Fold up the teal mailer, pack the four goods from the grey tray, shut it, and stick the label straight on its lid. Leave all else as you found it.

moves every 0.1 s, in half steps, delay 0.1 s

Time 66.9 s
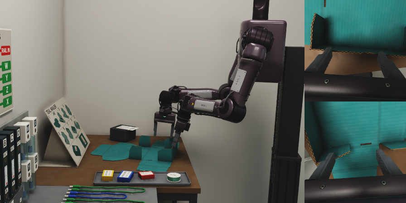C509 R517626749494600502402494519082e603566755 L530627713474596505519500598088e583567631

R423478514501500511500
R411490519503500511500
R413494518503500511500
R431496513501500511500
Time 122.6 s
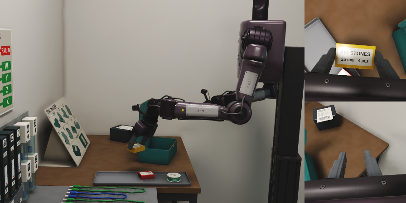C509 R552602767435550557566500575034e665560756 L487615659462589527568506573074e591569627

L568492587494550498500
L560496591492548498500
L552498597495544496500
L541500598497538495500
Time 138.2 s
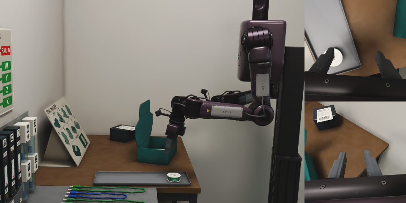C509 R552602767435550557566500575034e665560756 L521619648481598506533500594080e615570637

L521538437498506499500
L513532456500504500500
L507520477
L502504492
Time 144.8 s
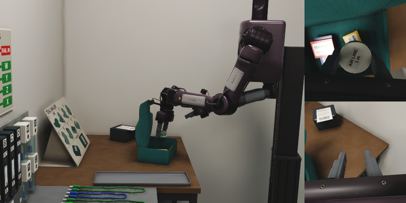C509 R552602767435550557566500575034e665560756 L513619725483598508549501587057e578564651

hold
hold
hold
hold
hold
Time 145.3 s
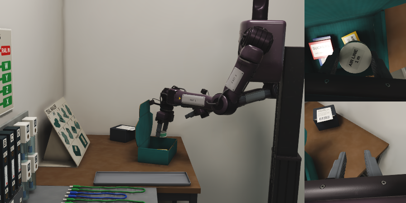C509 R552602767435550557566500575034e665560756 L513619724483598509549501587057e579564651

hold
hold
L501526498
L501554498e479492494
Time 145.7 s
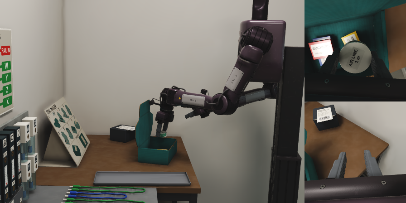C509 R552602767435550557566500575034e665560756 L513622724483598509549501587057e578564651

L501558498
L499548498
L501542498
L502534499
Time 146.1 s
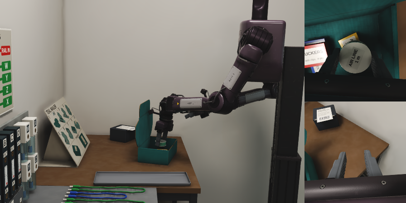C509 R552602767435550557566500575034e665560756 L512633724483598508549501587057e575562650

L502524499
L502512501500500500513
L502504499
hold
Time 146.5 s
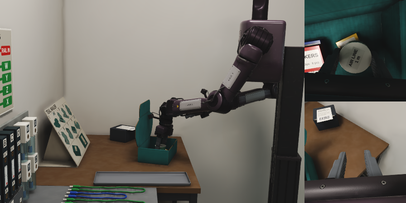C509 R552602767435550557566500575034e665560756 L512637725484598508549501587057e574562651

hold
hold
hold
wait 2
R480492498499486502509 L501470498
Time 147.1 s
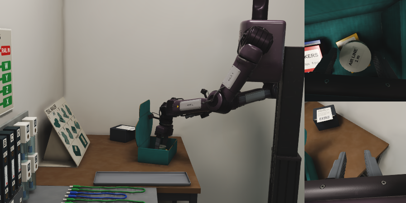C509 R552602767435550557566500575034e665560756 L512638724483598508549501587070e574562651

R455484497497472503522 L502438499
R442480499499464504500 L504416499501502502500
R437478500501456504536 L504406495500508506503
R438478498503452503500 L502402486497522518500
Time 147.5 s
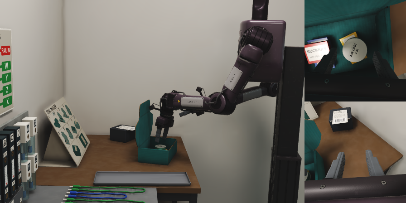C509 R541599767423549541547501588047e664558766 L513623724482598509550501586070e577563650

R440480497504450501500e470456608 L504404478493538529505
R443482493506450500500e463452602 L507410475490546534500
R448486491506452500500e459456586 L505414476487546536500
R450490491507452498500 L500418479485544537500
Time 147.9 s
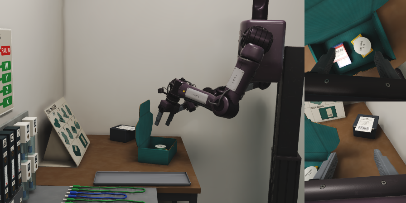C509 R526595767412547508508497600070e656547793 L514600720461591512573523565075e577565637

R453494490507450496500 L495424482481544536500
R453496488508450494500 L489432482478542533500
R454500486507452492500 L482438482478542533500
R455502482503452489500 L474446484476542532500
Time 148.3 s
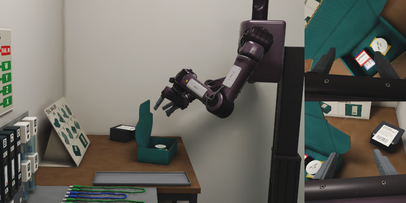C509 R517594765416550482475492596070e647542802 L512586717444581514579548537075e570561630

R459506477502454486500 L465452483472540531500
R463508476500456485500 L458462487472538531500
R470510476498460485500 L455472491472534529500e414404466
R477508480498468487500 L459482490476528524500e430408475
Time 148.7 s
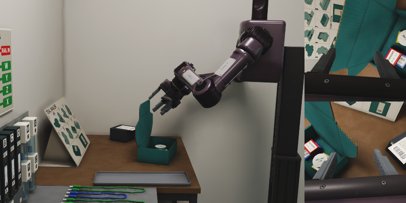C509 R506597760434559454440497580070e625542805 L502576714428567518568573497075e550543619

R486506485497478489500 L471490493482520518500e453430484
R497502491500488494500 L487496496491510508500e476462495
R504498495501496498500 L499496496e494488500
L503498497500500500500e498498501
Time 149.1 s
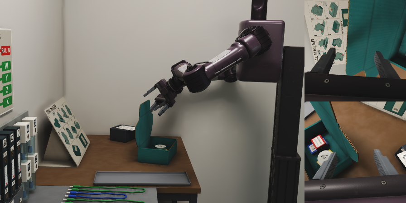C509 R504598759443562446432501573070e618542804 L497575713425563520561577484075e544533617

hold
R501500498 L501498498
hold
Le512516495
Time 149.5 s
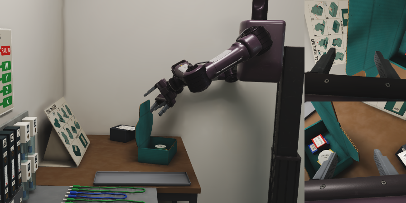C509 R504598759443562446432501573070e618542804 L497575713425563519561577484075e544533617

Le526532489
Le529534488
Le526530491
Le523526494
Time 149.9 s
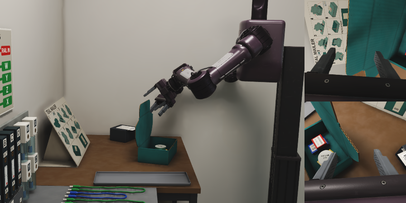C509 R504598759443562446432501573070e618542804 L497575713425564519561577484075e551541614

Le521524498
Le521522500
Le520522504
Le519522506
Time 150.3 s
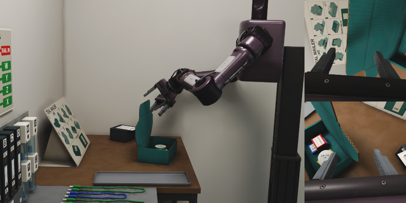C509 R504598759443562446432501573070e618542804 L497575713425564519562577484075e554545614

Le520524510
Le521524515
Le520524518
Le523526521
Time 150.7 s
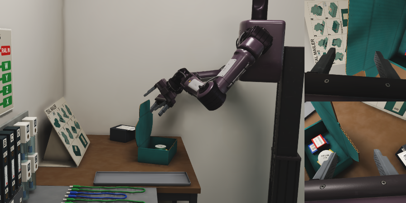C509 R504598759443562446432501573070e618542804 L497575713425564520561577484075e559550615

Le524528526
Le526528531
Le531530535
Le538530541
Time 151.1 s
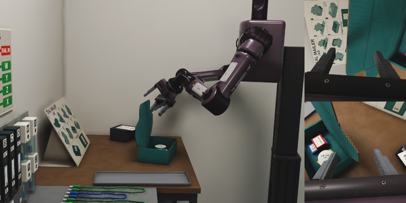C509 R504598759443562446432501573070e618543804 L497575713425563520561577484075e564556620

Le542532546
Le548532550
Le537522538
hold
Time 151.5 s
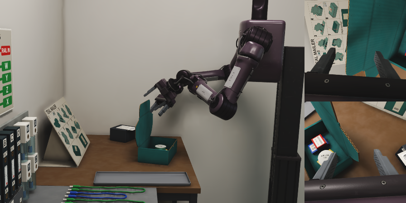C509 R504598759443562446432501573070e618542804 L497575714425563520561577484075e575564631

hold
L501498496
Re497512489
Re500532473
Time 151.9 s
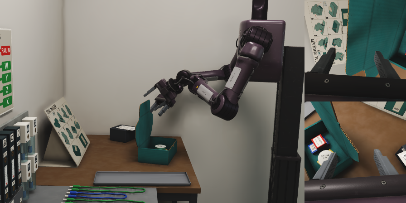C509 R504598759443562446432501573070e618543803 L497575713425563520561577484075e576564631

Re499542460
Re497544455
Re494544452
R501498496e490542449
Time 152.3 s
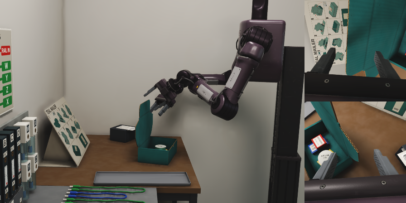C509 R504598759443562446432501573070e618553794 L497575713425563520561577484075e575564631

Re487538446
Re486534443
Re482530442
Re481524446
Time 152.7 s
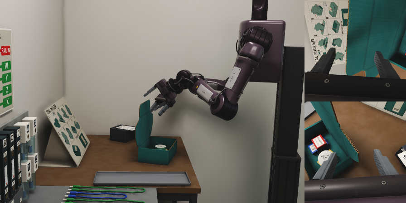C509 R504598759443562446432501573070e617559785 L497575713425563520561577484075e575564631

hold
hold
hold
L482516503
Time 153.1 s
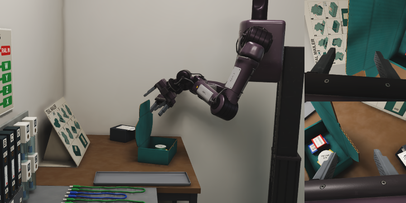C509 R504598759443562446432501573070e615562778 L497575713425563520561577484075e575564631

L460536507500502500493
L451544510
L455542510501500504475
L480532502506500523500
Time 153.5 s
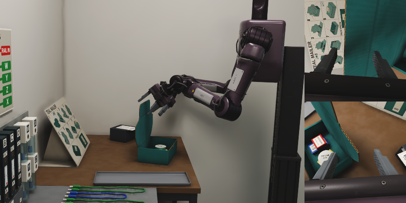C509 R504598759443562446432501573070e615562778 L488583716425563520561578483062e580566635

L508518494512500543481e536512469
L524520490514500550500
L522536488512500550490
L513540491510500549486
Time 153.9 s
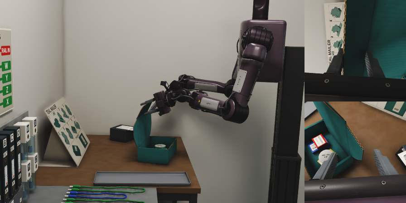C509 R505597758443562446432501573070e615562778 L490586715408529525528596493032e587568630

L504526493512500552486
L506520493514500552500
L511514493514500552495
L511508491514500552500
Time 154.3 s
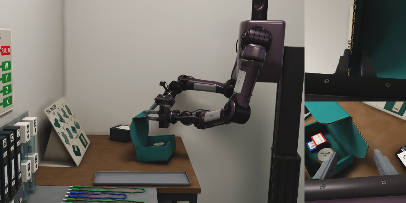C509 R504598759443562446432501573070e615562778 L491591715404489526489599503015e589569636

L511504493513500548500e505492600
L509506497507500531500e506490583
hold
L503502497
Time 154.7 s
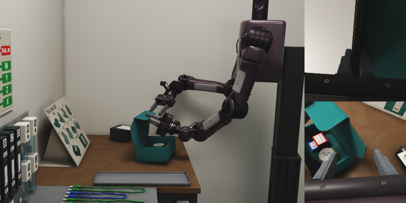C509 R504598759443562446432501573070e615562778 L492592715410465524466594509015e590568651

hold
hold
L501498496
hold
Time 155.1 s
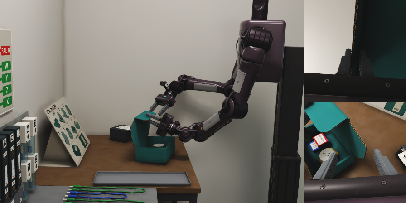C509 R504598759443562446432501573070e615563778 L493592715410465524466594509015e591568651

hold
L495488496496500484514
L493478496493500469536e487508411
L502472494490500457500e477500401
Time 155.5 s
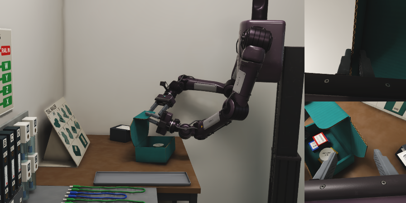C509 R504598759443562446432501573070e615562778 L491590715407473525474596507015e590568646

L511466493486500450540e482494413
L527460487485502445537e499492429
L541456481488502444524e510494447
L530474471502502446500
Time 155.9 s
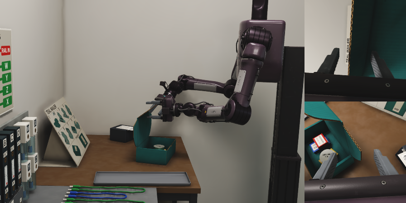C509 R504598758443562446432501573070e615562778 L495583712404513526513599496067e588568626

L504496466520504448500
L484512462527504452500
L475522459528504456500e504488453
L473524458527504458500e511492470
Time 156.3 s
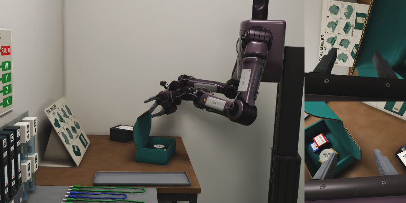C509 R504598759443562446432501573070e615562778 L495583705417545533549587507070e590566615

L474522461525502459500e514500494
R504498499 L477522464524502461500e506506514
L479524465524504461500e490508526
L480524463525506457500e464500523
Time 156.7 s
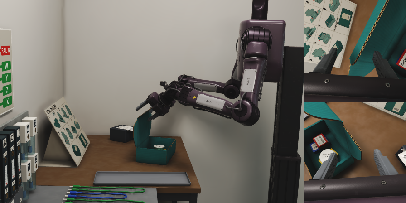C509 R504598758443562446432501573070e615562778 L489588696433560544573565521070e592565612

L477524460528506456500e443492524
L473524458531504453500e429486527
L473524456532504449500
L475520457530506450500
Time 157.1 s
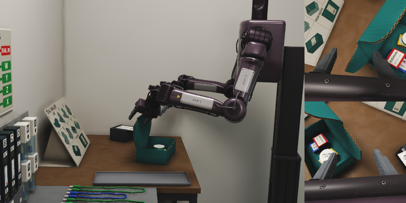C509 R504598758443562446432501573070e615562778 L482594687458568560591531529070e583564617

L480516463526506456500
L484510470521504465500e425452494
L491506481513502477500e447460488
L499502489
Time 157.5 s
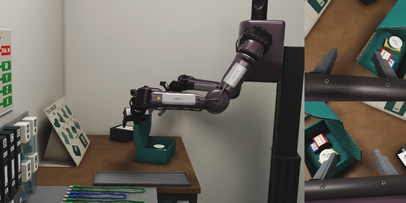C509 R504598758443562446432501573070e615563778 L477597680480565573596496529070e565556618

L503500497501500498500
hold
hold
hold
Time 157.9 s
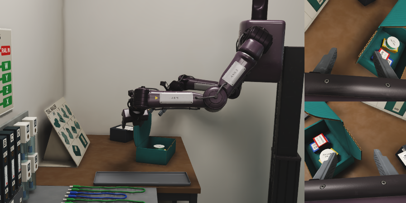C509 R504598758443562446432501573070e615563778 L477597679482565574596493529070e562553617

R489510486 L509510511502500507500
R477522472500502500495 L515524525502500513495
R469532464 L514536538503500511500
R463538462501500502490 L505538547502500509490
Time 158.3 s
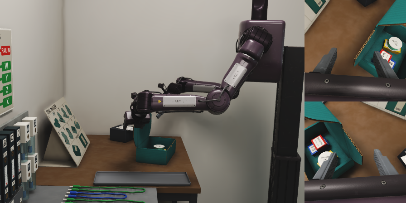C509 R499602753443562447432501574070e612563775 L479602684478562575596499528069e567557619

R465538464 L497536545501500504500
R471532470500504500489 L493530538502496501490
R491516483500520500500e515516463 L501516517500480500500
R511502493500538500493 L515504500499464502493
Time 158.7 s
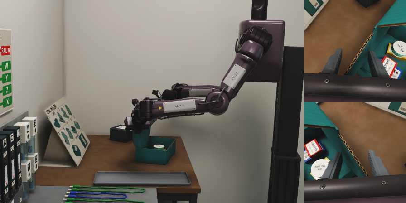C509 R492610747439562450437501578050e610565769 L477609693473562574594500535050e570560624

R524496497502546499500 L522496490498454501500
R524494497502550499490 L521496492498450499490
R516498496503550497490 L516498496499450498490
R510500495501550496490 L510500501497450495492
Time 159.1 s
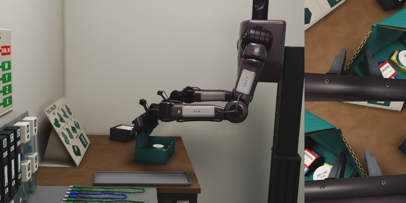C509 R497609747428563473465500594035e623569761 L481609690451562561578501562034e586567624

R506500493502550494492 L510500503495450494500
R507498490502550492479 L513498506495450494480
R510496486500548494500 L514498508497452495500
R508496486499546496482 L514498508497454497486
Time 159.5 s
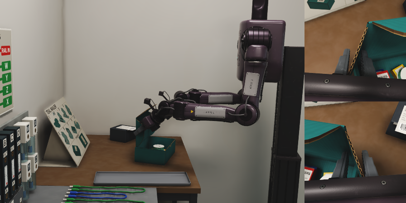C509 R499609745427568504506501600027e630570750 L483609691434567534546500589015e600570630

R504498487501542496500 L512498510497460497500
R502498488501534496473 L505496510499466496495
R500498492501522496500 L503498509499478498500
R502500501502514501500 L501498502499488502500
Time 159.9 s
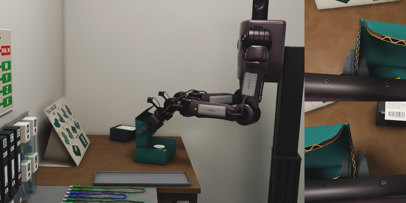C509 R499609743432570522531500595003e623570747 L485609693430569516522500598003e599570634

R510500501506506516500 L509500497506494516500
R521502498509502532500 L521502492509498532500
R528506496510502536500 L528504492509498538500
R526508495509502538500 L524506490509498538500
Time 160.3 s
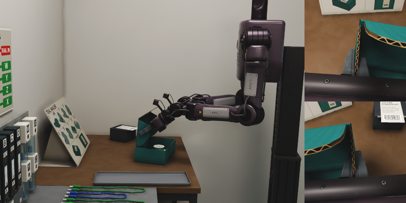C509 R502610742423557527533501594002e628570747 L488610692419556517520499598003e603570632

R522510496509500538500 L521510492509500538500
R520512498511500539500 L519512493509500538500
R520514498511502539500 L517514493509498538500
R521516498509502538500 L519514493511498539500
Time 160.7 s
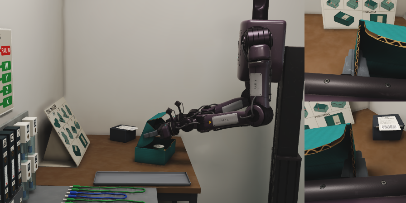C509 R507612741409527531533503594002e635570748 L493613691406526521521496598003e611570628

R522516496509500538500 L519514493509498538500
R520516498510500536500 L516514494508498536519
R513510498506500523500 L510508495506498523500
R506504500 L505502497502498509500
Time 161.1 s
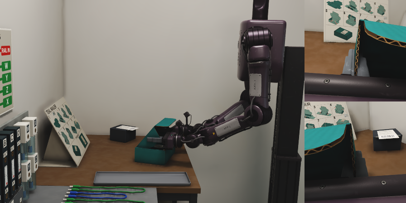C509 R510615740405502532532504595002e632570744 L496616690402501522522495597003e610570633

hold
L502498499501500502500
hold
L507500498501498504500
